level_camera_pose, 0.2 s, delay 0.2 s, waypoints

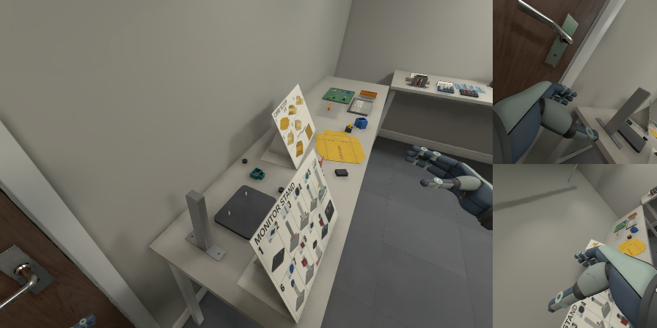R 329 265 323, -93 -11 35, 35 -1 94, 81, tips 13 -10 103, 18 89 104, 3 90 105, -11 90 102. L -303 563 132, 61 11 78, 78 5 -62, 71, tips 13 3 104, 18 -81 105, 4 -82 105, -10 -82 103. Base. Head -3 39. Camera 701, 0 63 78, 100 0 0
R582566331407489535535499594081t500500500i500500500m500500500r500500500 L424641283561511578578505438071t500500500i500500500m500500500r500500500 B500500500 E500500

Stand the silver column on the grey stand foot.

R583566331407488535535499594081 L424641283561510578578506438072m499499500 B483442593
